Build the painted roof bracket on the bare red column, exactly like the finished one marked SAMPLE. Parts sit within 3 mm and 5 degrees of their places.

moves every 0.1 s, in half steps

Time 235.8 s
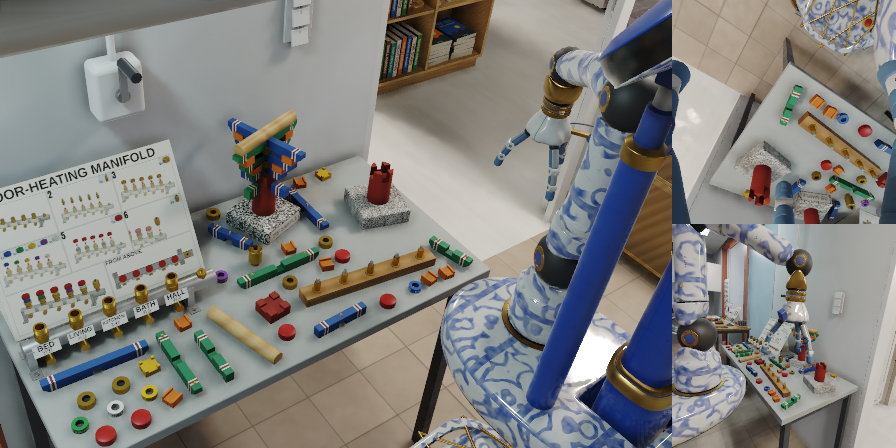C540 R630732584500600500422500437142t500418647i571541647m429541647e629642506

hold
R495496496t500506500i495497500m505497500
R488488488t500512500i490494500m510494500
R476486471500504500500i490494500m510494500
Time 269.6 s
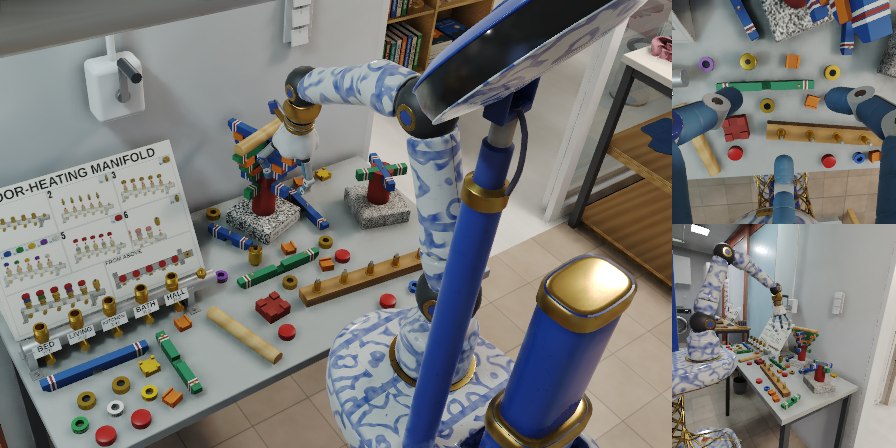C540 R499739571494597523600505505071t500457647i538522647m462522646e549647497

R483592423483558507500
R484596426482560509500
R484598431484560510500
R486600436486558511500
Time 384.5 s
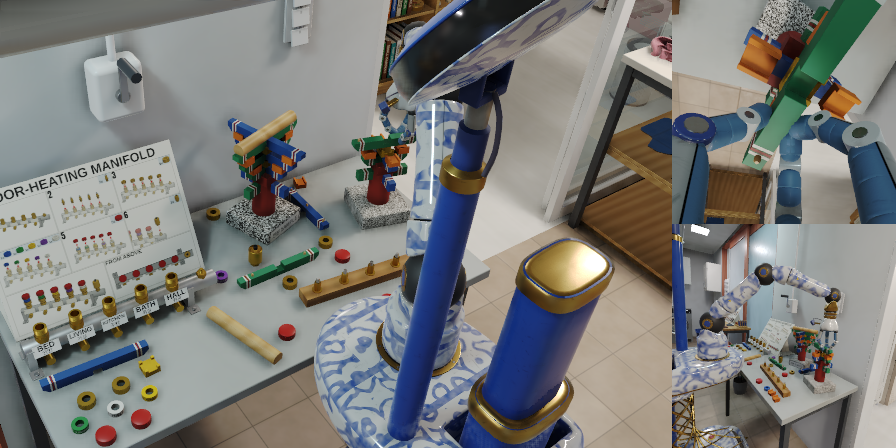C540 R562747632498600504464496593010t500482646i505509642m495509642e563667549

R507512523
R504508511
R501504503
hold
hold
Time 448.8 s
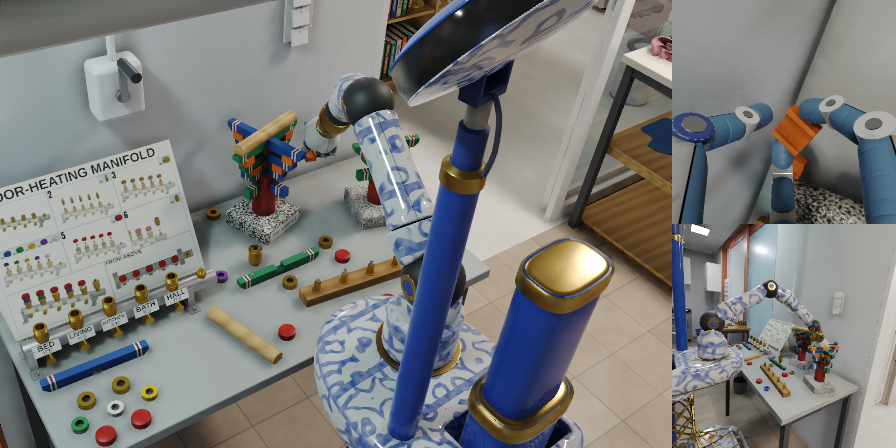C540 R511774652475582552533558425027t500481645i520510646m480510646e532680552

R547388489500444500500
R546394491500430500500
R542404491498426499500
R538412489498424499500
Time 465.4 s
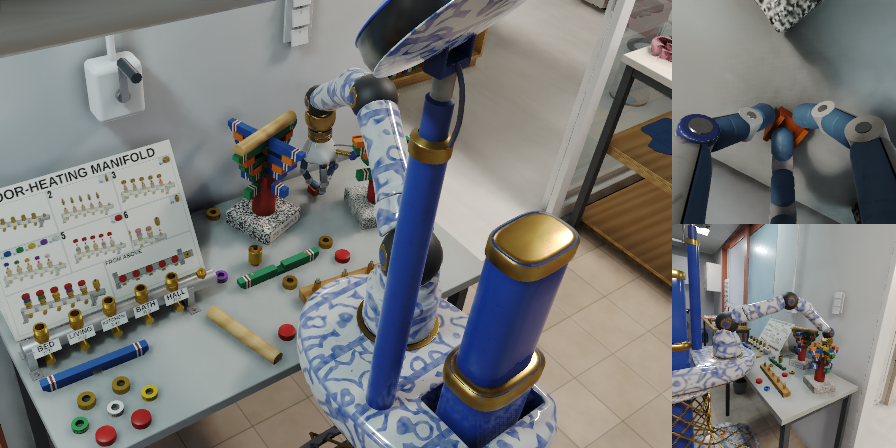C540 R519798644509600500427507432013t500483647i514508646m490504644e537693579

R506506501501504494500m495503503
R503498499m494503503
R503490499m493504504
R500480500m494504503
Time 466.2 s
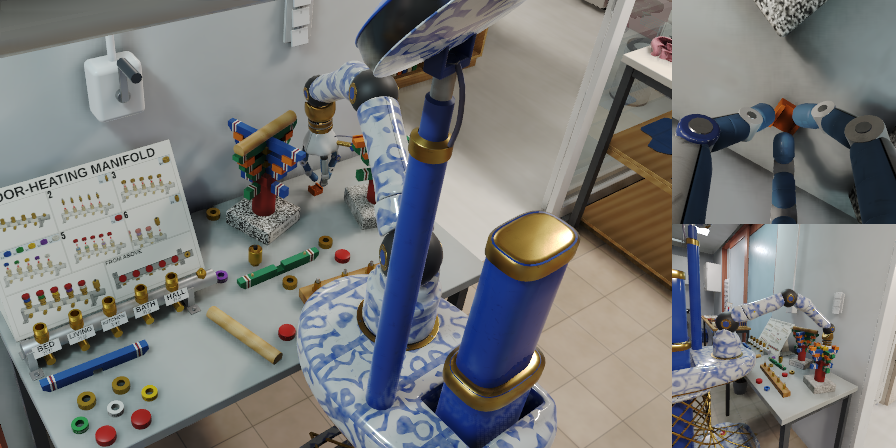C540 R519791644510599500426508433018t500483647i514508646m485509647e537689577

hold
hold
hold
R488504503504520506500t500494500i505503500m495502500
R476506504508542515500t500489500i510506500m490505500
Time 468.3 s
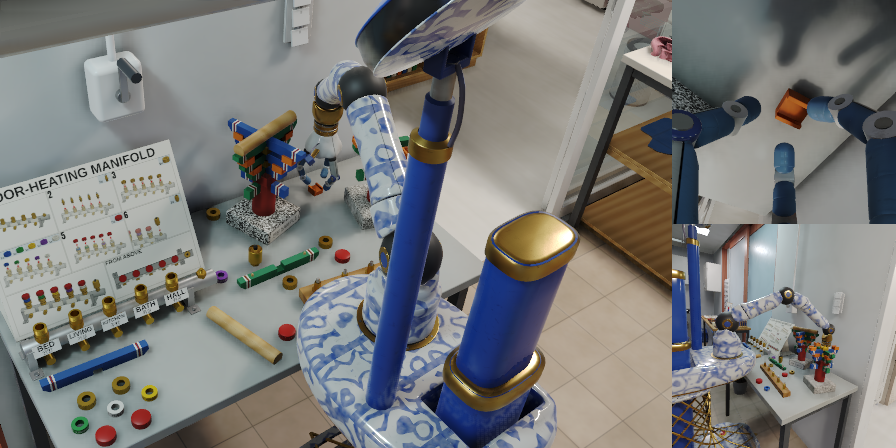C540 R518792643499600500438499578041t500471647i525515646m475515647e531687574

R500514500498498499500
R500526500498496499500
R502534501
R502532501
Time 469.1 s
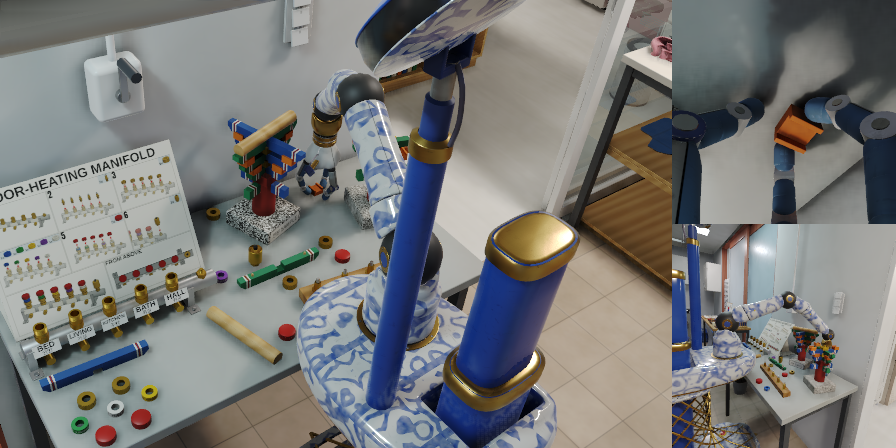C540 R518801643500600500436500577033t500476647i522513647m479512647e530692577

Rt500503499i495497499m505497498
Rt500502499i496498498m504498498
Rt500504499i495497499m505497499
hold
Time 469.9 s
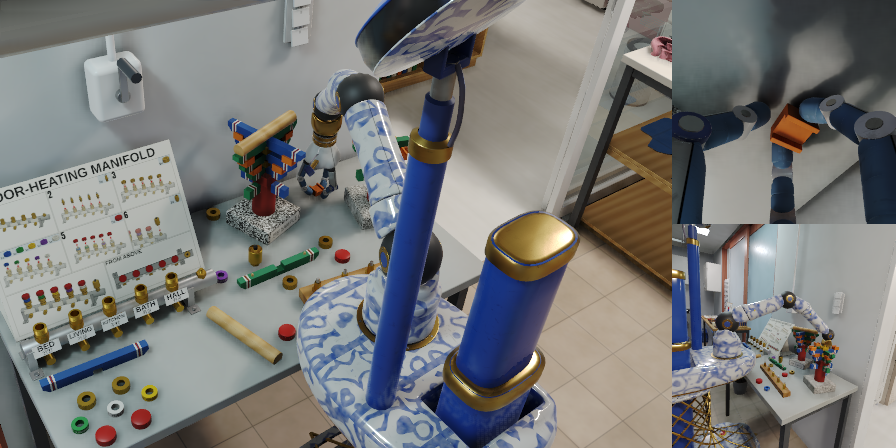C540 R518801643500600500436500577028t500479645i521510646m480510646e530692577

R500480500
R500474500
R501474498
R500476500
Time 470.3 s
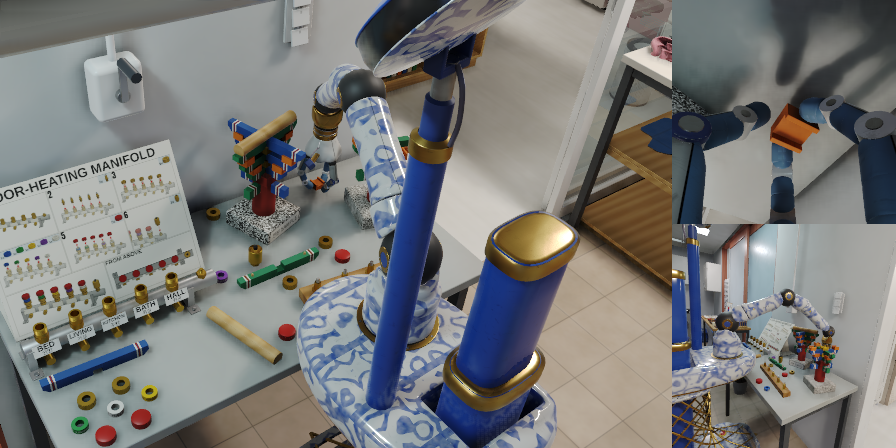C540 R518795643500600500437500577028t500479645i521510646m480510646e531689575

R500484500
hold
hold
hold
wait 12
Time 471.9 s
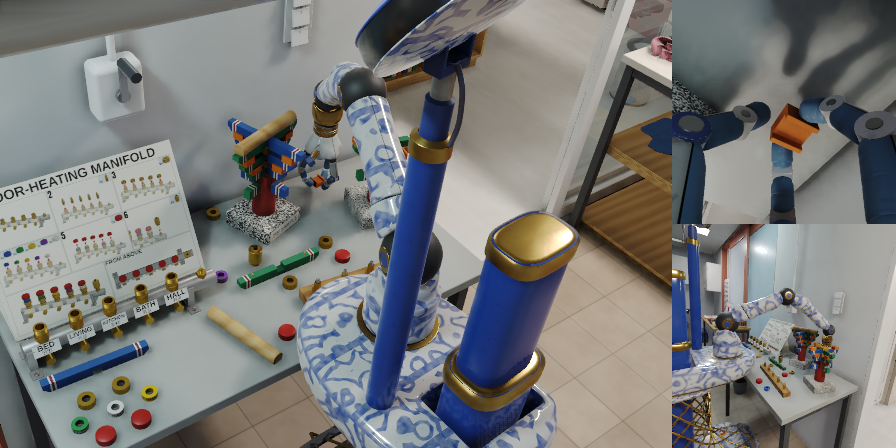C540 R518793643500600500437500577028t500479645i521510646m480510646e531688575

R500488500502496501500
R503470499505494504500
R504446500509490509500
R506424501513486510500e524442469
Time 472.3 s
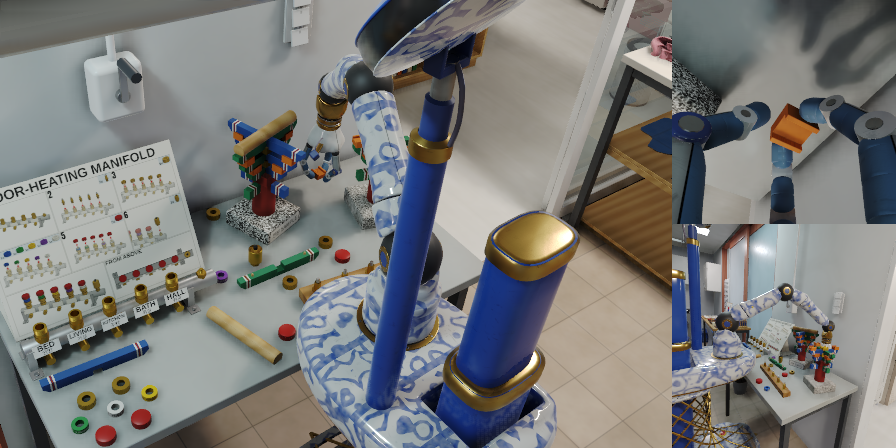C540 R519785643495600504432494573028t500479645i521510646m480510646e533682572

R510402507515478511500e530434461
R514386513517470510500
R519382520517464506500
R523384526518458500500
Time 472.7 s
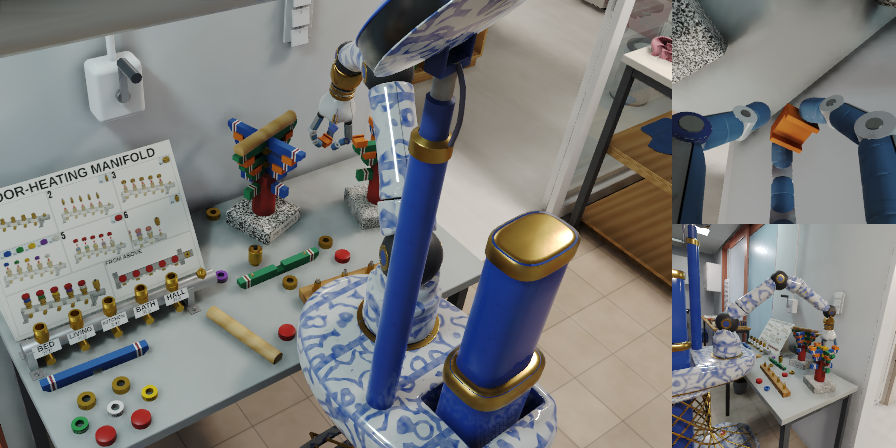C540 R521761647488598515418482555028t500479645i521510646m480510646e540669564

R533388533517450493500
R545394535513446486500
R565408526509444482500
R586424514502444481500
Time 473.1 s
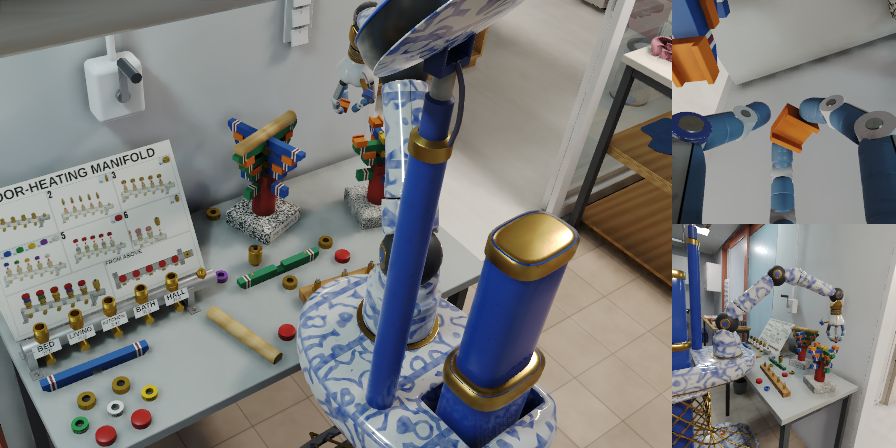C540 R533740653491598518402488517028t500480645i521510646m480510646e547665561

R604452496496450485500
R614478479492456489500
R616500466488462492500
R615514459486466496500
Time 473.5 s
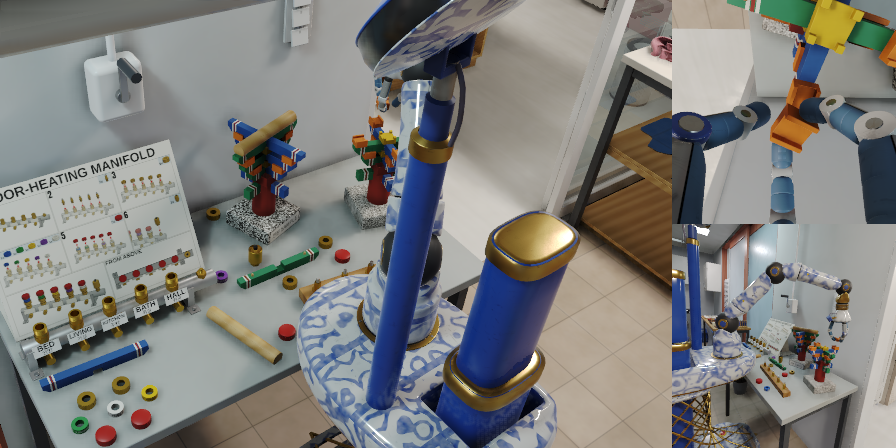C540 R557736647494599510401495486028t500480645i521510646m480510646e557663560

R600528457486468493500
R585536456485468490500
R557536465488474488500
R529530476490482489500
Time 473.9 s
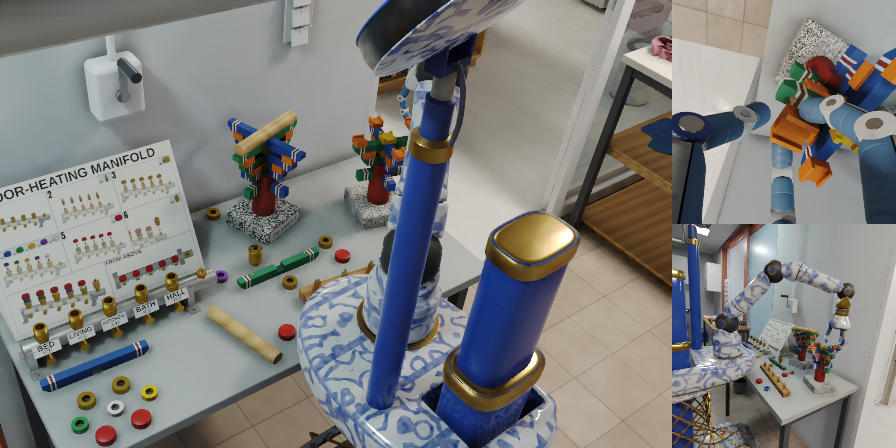C540 R572742639499600499406499466028t500480645i521510646m480510646e564663559

R510516487494490493500
hold
hold
hold
hold
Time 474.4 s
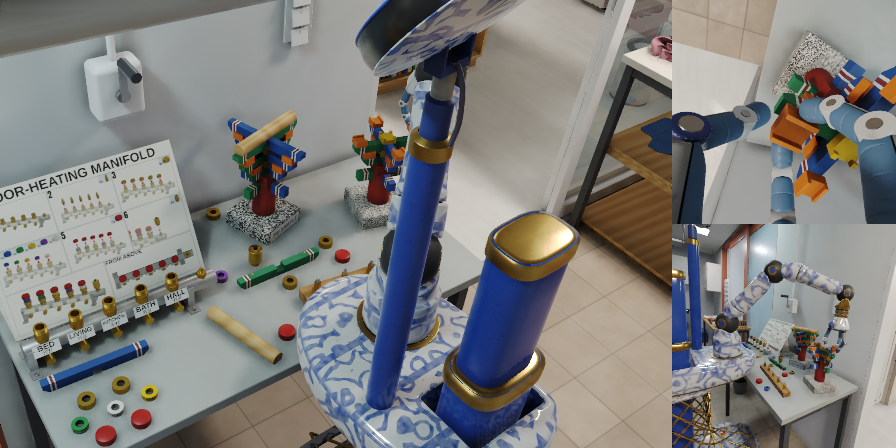C540 R573743637501600497407500464028t500480645i521510646m480510646e563663560

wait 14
R502504501
R502508501
R502510501499498502500
R502510501
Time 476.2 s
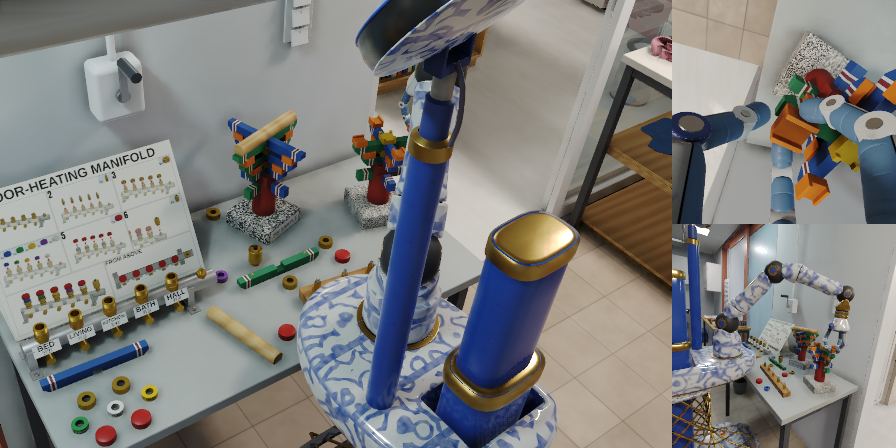C540 R573745638501600497407500463028t500480645i521510646m480510646e564664560

R502510501
R500510500
R500510500
R500510500
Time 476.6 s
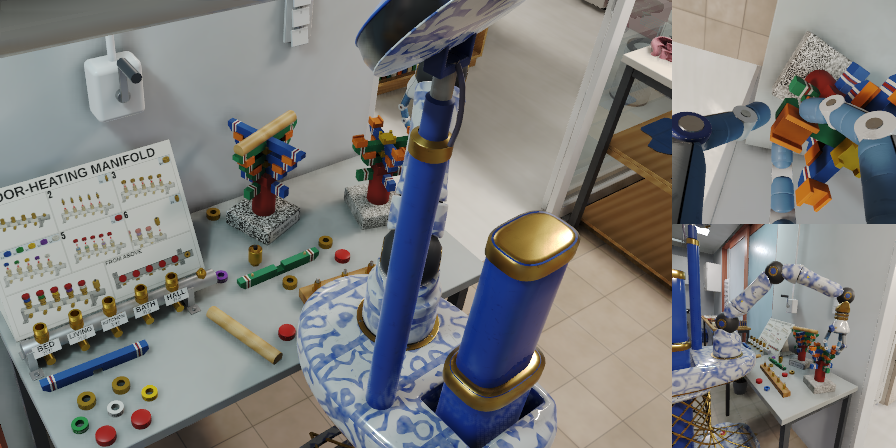C540 R574746638500600497407499463028t500480645i521510646m480510646e564664561

R500508500
hold
hold
hold
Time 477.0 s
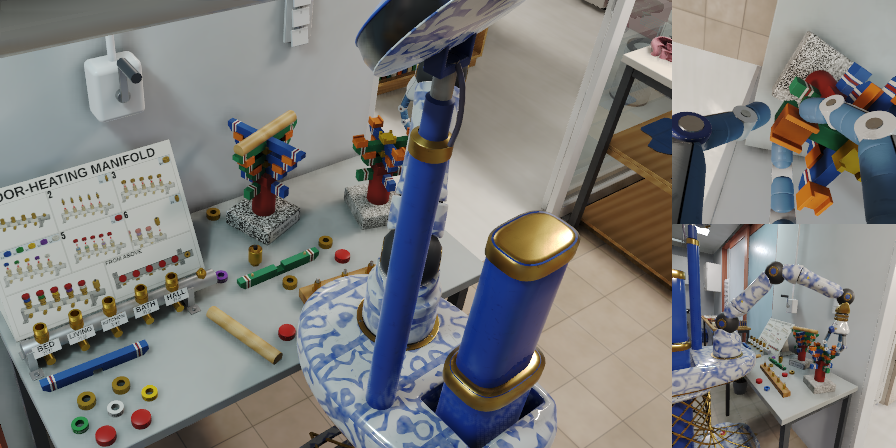C540 R574747638500600497407499463028t500480645i521510646m480510646e564665561

hold
hold
R500502500
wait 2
R502502501
Rt500498500i498501499m502501499
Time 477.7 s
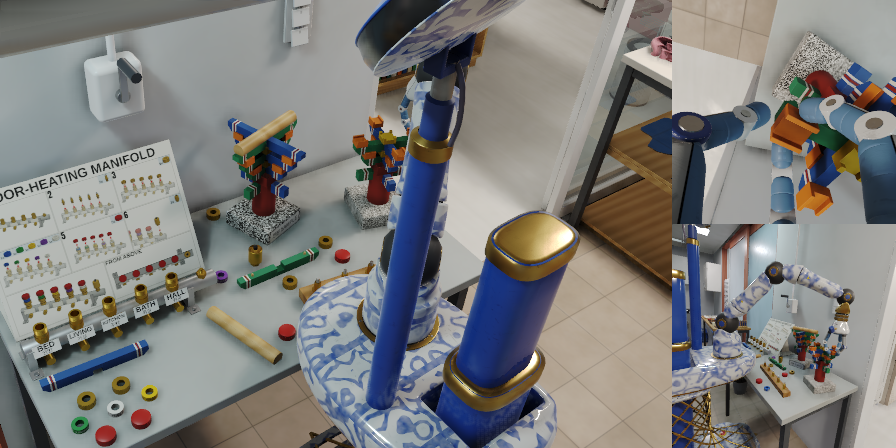C540 R574748638500600497407499463028t500480645i521510646m480510646e564665561

Rt500495501i501503500m498503500
R503500499t500493501i503504500m496504500
Ri503503500m496504500
hold
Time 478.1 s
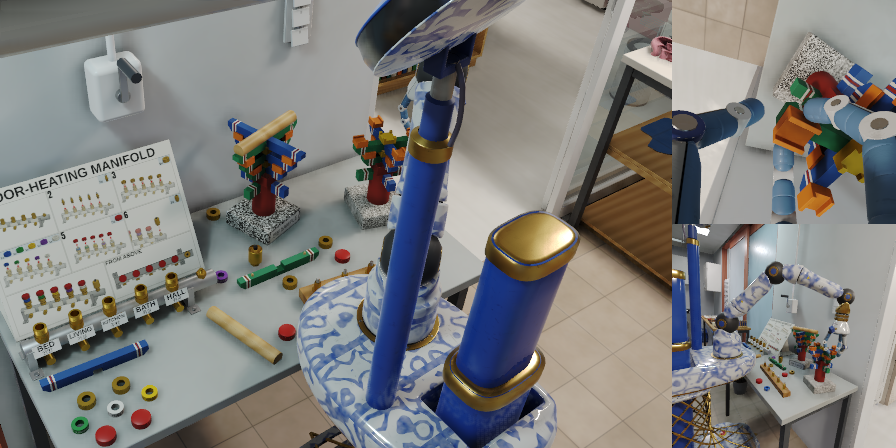C540 R574747638500600497407499463037t500473646i523513646m477513646e564665561

Rm499501500
hold
R500498500
R498480499500502500500
R496458494502504501500
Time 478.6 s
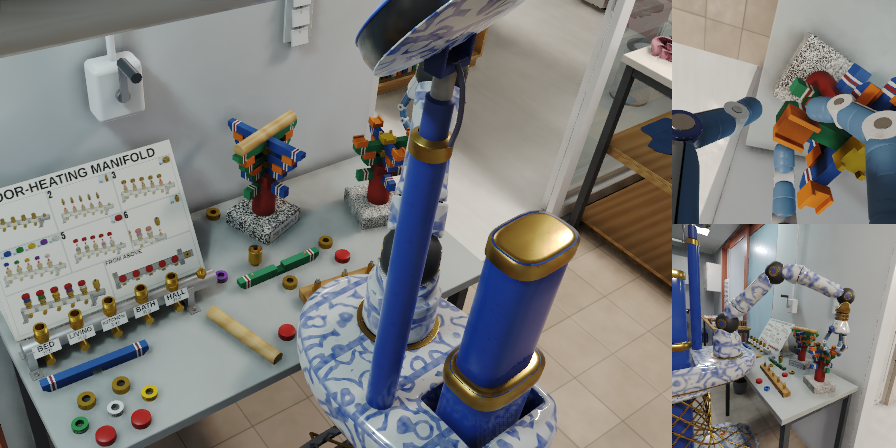C540 R574746638500600497407499463040t500472646i524514646m476514646e564664561

R489446472504514500500
R478448449507528499500
R457464422507542499500
R441482405506552501500
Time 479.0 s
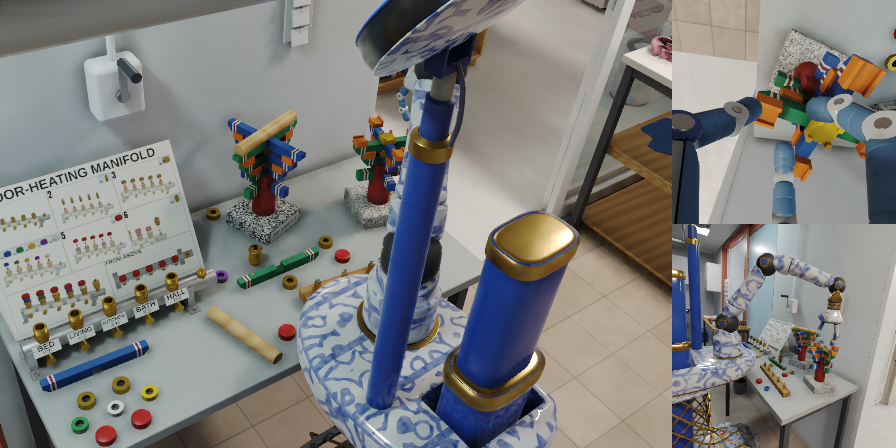C540 R570736631500600502403501477040t500472646i524514646m476514646e560654548

R434504402501554503500
R428522404497552505500
R425536411495552506500
R425546416493552506500
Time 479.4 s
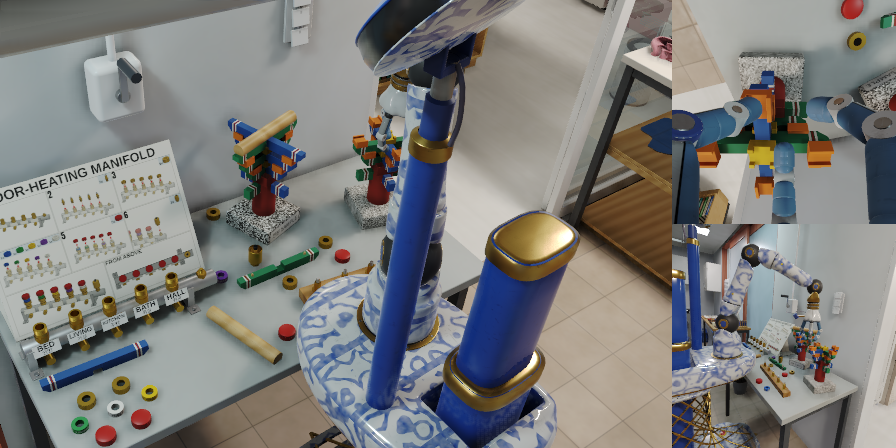C540 R554739608498600504402498521040t500472646i524514646m476514646e555646530

R426558423493552506500
R426566427494550504500
R425572434494546504500
R425576442495544502500
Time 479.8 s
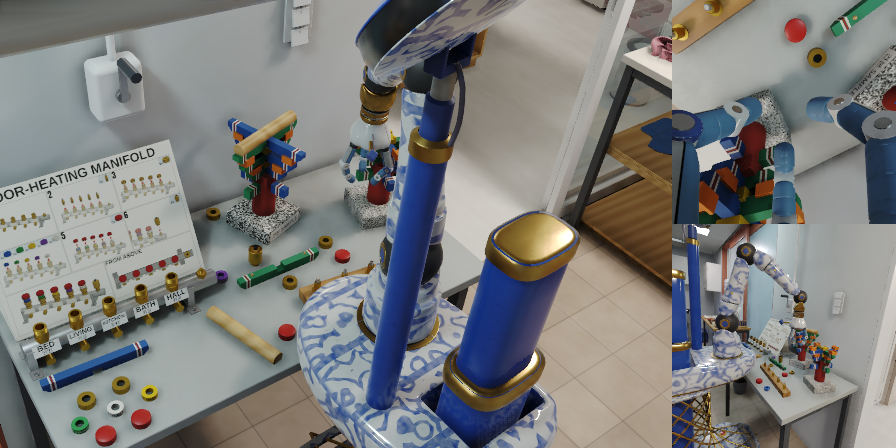C540 R538752593496600501416496554040t500472646i524514646m476514646e552645525

R427580450496538500500
R426584456497532501500
R423588461498526499500
R423588466498522499500
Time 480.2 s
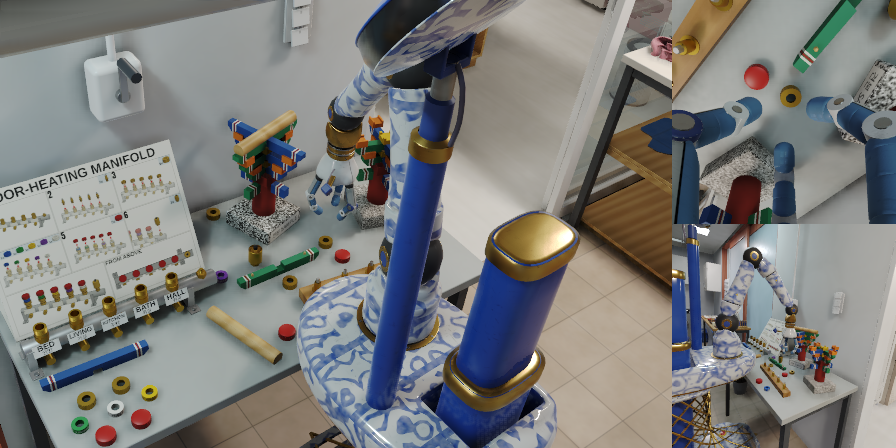C540 R522770583497600500432498573040t500472646i524514646m476514646e545648532

R428584470499518497500
R436574476501514498500
R456552486502508501500
R475530492502504501500
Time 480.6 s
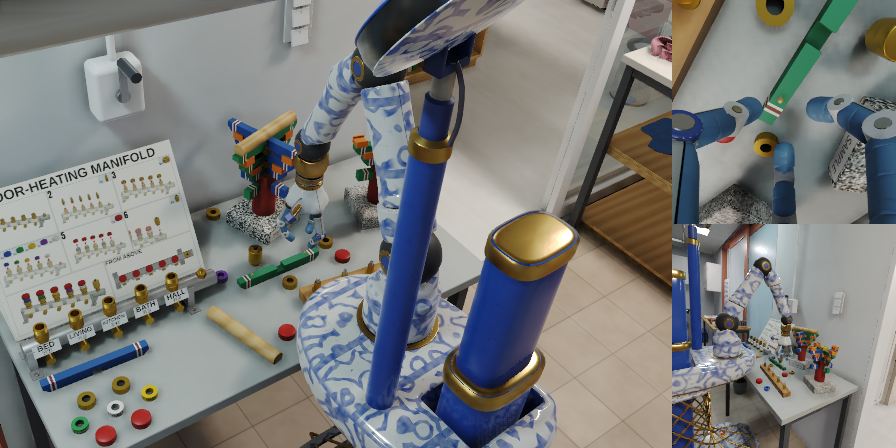C540 R508785579499600500440500580040t500472646i524514646m476514646e533654541

R485518495500502500500
R486516498500502500500
R486518498500502500500
R488518497500502500500
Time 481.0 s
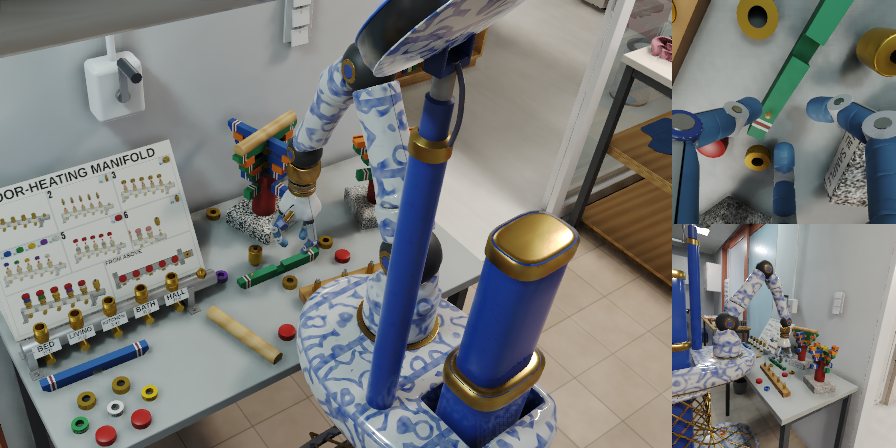C540 R505789578500600500441500581040t500472646i524514646m476514646e529656543

R493512497
R496504498
hold
hold
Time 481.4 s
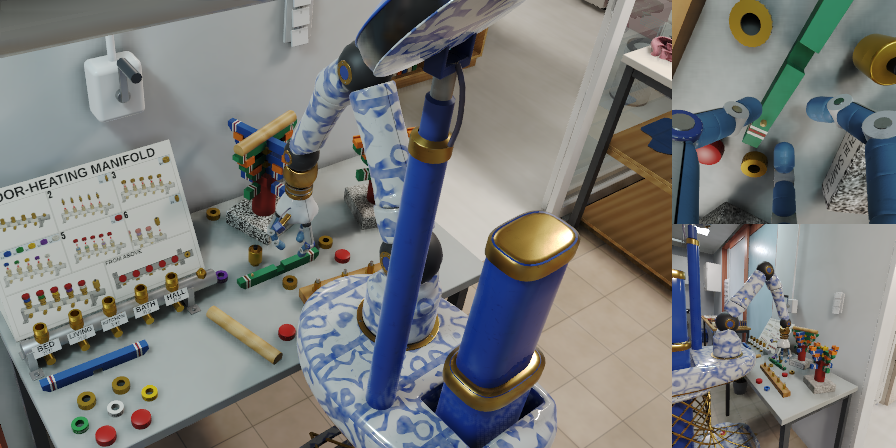C540 R504790577500600500442500581040t500472646i524514646m476514646e528657543

R503512499
R504526497500498500500
R502532496
R502532496
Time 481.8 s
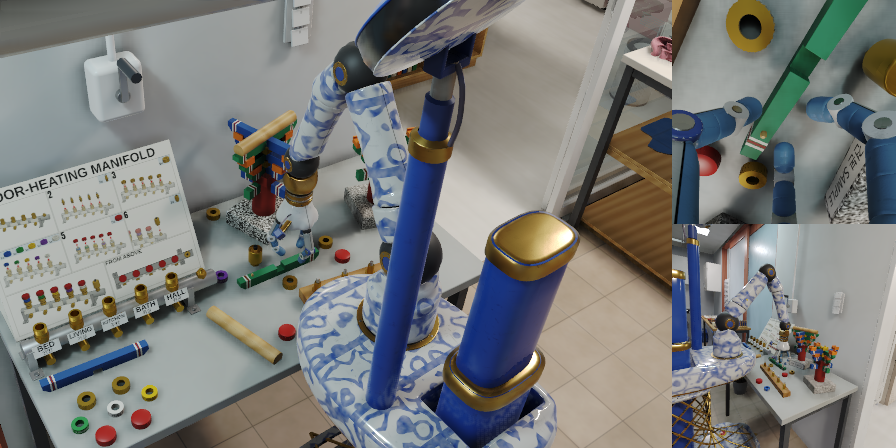C540 R504795577500600500441500581040t500472646i524514646m476514646e527659546

R501528498
R500522500
R500512500
hold
